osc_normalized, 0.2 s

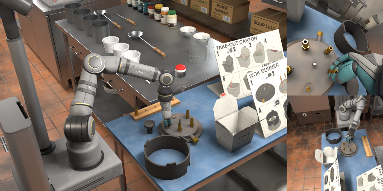R 474 3 941, 25 28 -93, -60 -71 -37, 11, tips 12 28 104, 20 50 105, 5 53 105. Base. Camera -234 -1020 1906, 42 72 -55, 85 -53 -5

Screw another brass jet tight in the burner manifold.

[0.001, 0.006, 0.000, -0.013, 0.002, -0.149, 1.00, 0.000, 0.000, 0.000, 0.000, 0.000, 0.000, 0.000, 0.000, 0.000, 0.000, 0.000, 0.000]
